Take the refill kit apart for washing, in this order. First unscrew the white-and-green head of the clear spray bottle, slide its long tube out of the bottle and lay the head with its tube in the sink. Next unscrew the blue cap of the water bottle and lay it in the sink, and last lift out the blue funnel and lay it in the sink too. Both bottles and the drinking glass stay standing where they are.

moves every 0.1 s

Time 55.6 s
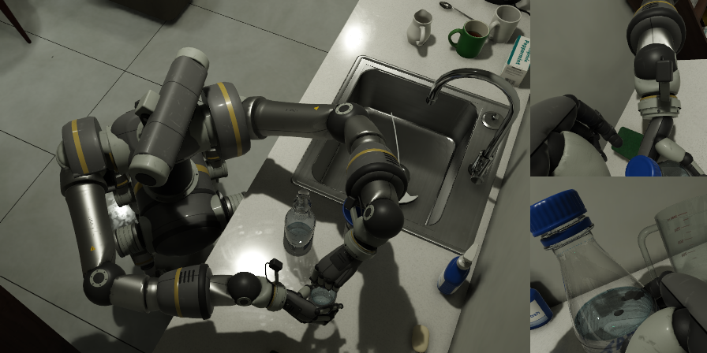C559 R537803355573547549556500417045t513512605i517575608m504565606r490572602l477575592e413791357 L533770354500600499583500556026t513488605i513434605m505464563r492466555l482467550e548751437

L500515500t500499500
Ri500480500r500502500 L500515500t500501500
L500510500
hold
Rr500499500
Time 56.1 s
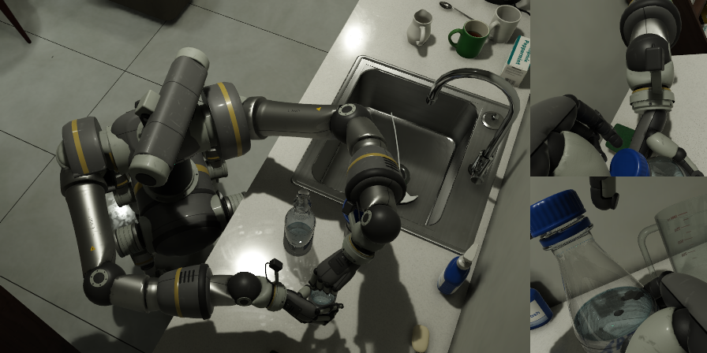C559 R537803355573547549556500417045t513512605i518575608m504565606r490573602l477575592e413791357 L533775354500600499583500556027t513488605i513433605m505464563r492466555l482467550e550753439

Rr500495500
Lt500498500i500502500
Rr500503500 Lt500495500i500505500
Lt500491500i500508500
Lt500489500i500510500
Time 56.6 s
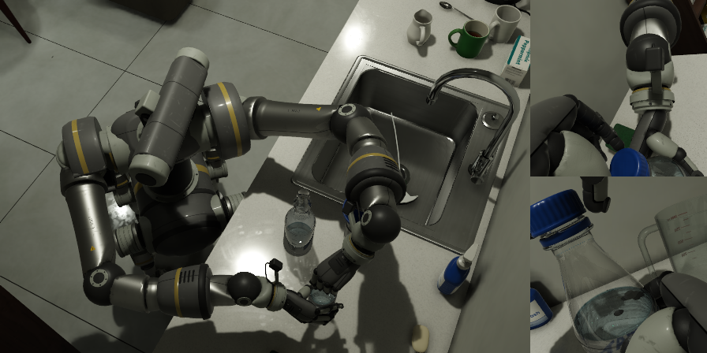C559 R537803355573547549556500417045t513512605i518575608m504565606r490573602l477575592e413791357 L533775354500600499583500556019t513483605i513439605m505464563r492466555l482467550e550753439

Rr500496500 Lt500497500i500502500
Rr500492499 Lt501494499i501505499m500500498r500500498l500500499
Rr500494499 Lt501487496i502511496m500500497l500500498
Rt505546485i499480499m499488496r500504500 Lt502484496i502514496r500500497l501500498
Lt501482495i501515496m500500497l501500498
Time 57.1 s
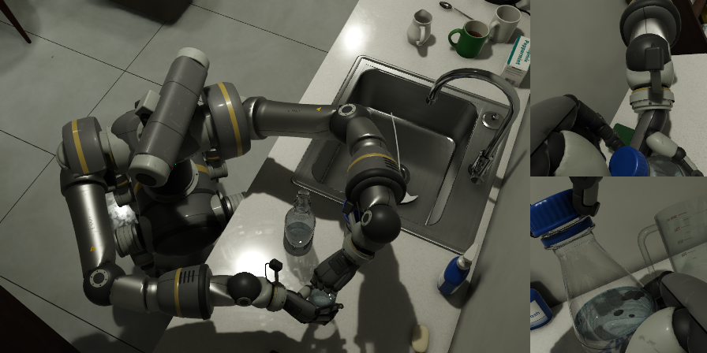C559 R537803355573547549556500417045t513512605i517575608m504565606r489571602l477575592e413791357 L533775354500600499583500556015t513481604i514442605m505464560r492466553l482467548e550753439

Li501516496m500500497r500500498l501500498
Rr500497500 Lt502482495r500500498l500500498
Rr500492499 Lm500500497r500500498l500500498
Rr500494500 Lr500500498l500500498
Rr500504500
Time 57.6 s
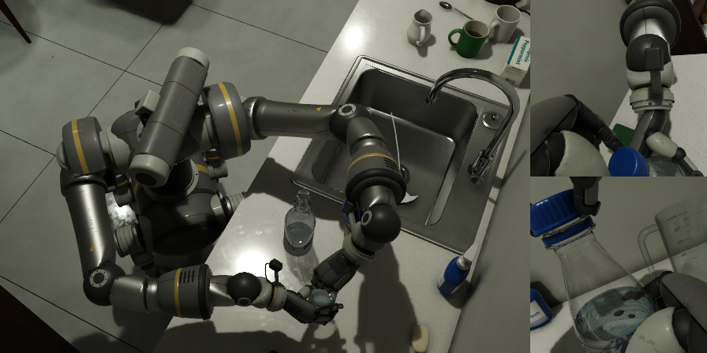C559 R537803355573547549556500417045t513512605i517575608m504565606r489569602l477575592e413791357 L533775354500600499583500556015t512481604i512442605m505464556r492466550l482467545e550753439

L501500500501498500500m500500498r500500498l500500498
R501503501500503501500 L501500500501490500500
R501503501500506501500t504546486r500497500 L500500500500480500500
R501504501500510501500r500492500 L500500500500469500500m500499499r499499499l500499499
R500504501500513501500r500494500 L500500500500460500500
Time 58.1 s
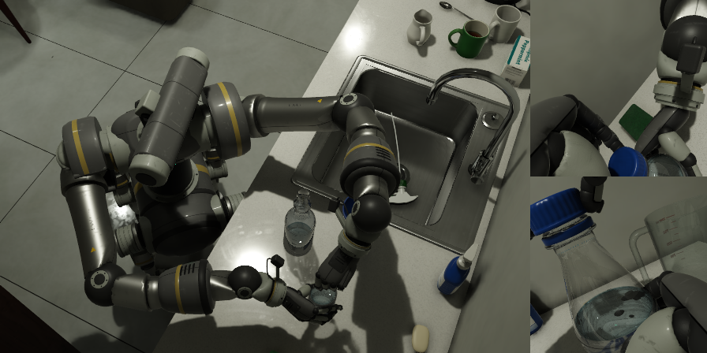C559 R537803355578547541547500411045t513512605i517575608m504565606r489569602l477575592e413792357 L533775354500600500557500582015t512480604i512442605m505463554r492466548l482466543e551751445

R500503500500514500500t504546485r500504500 L500500500500456500500
R501503500500514500500 L500500499500455500500
R501503500500514500500 L501500499500455500500m500499499r500499499l500499500
R501503500500514500500r500496500 L500499500500455500500
R501503500500514501500r500492500 L500499500500455500500e479472498
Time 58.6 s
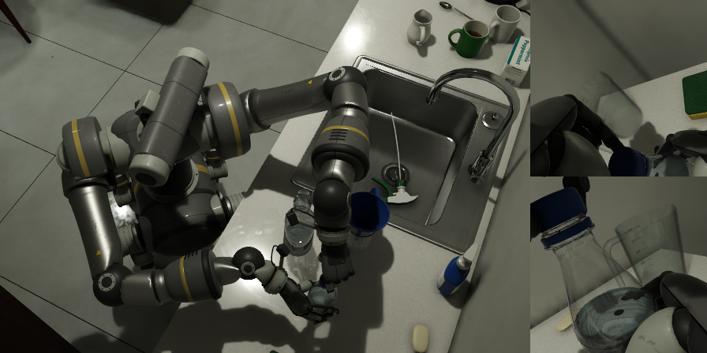C559 R537803354586547520522500403045t512512605i517575608m504565606r489571602l477575592e416798359 L533775354500600500477500597016t512480604i512442605m505462552r491464547l482465543e546739454

R501503499500514501500 L500500499500455500500e479477490
R501503500500514500500i500480499r500504500e512500505 L500500499500455500500e484488481
R501503500500514500500e512494504 L500500499500456500500e490498474
R501503500500512500500e511491503 L500500499500464500500e494504475
R501503500500509500500r500497500 L500500499500474500500e497506479
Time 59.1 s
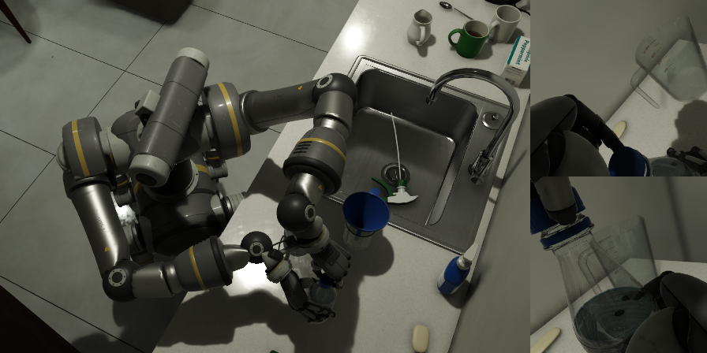C559 R537803353589546499499500400045t512512605i518575608m504565606r489573602l477575592e422796361 L533774354500600500416500555015t512480604i512442605m505462552r491464547l482465543e539734444

Rr500492499 L500500500500486500500
L500500500
Rr500504500
hold
Lt502488497i502513496
